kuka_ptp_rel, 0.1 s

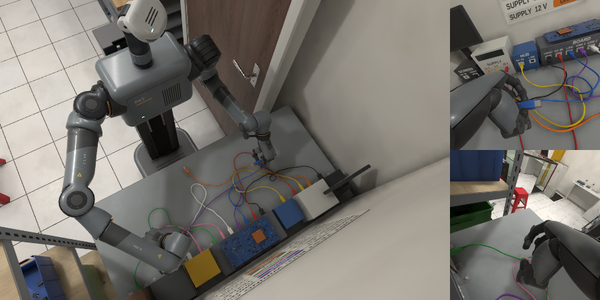R joints 73 52 -87 69 -94 104 12, 530 -281 126, 16 -20 -97, -91 -41 -6, 10, tips 17 28 107, 26 65 109, 6 44 75, -13 40 66. L joints -20 12 1 128 20 -68 22, 446 284 78, 6 -34 -94, -97 -23 2, 2, tips 15 -33 107, 25 -58 110, 6 -45 63, -14 -42 56. Torso joints 766. Base. Camera 674 -149 1342, -26 25 -93, 53 84 7

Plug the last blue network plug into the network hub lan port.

R: PTP_REL {A1 -0.05, A2 -0.06, A3 -0.02, A4 -0.08, A5 -0.03, A6 -0.06, A7 -0.02}
L: PTP_REL {A1 2.53, A2 0.11, A3 -2.84, A4 -2.56, A5 -7.28, A6 -0.55, A7 9.59}
L: GRIP(0.0)
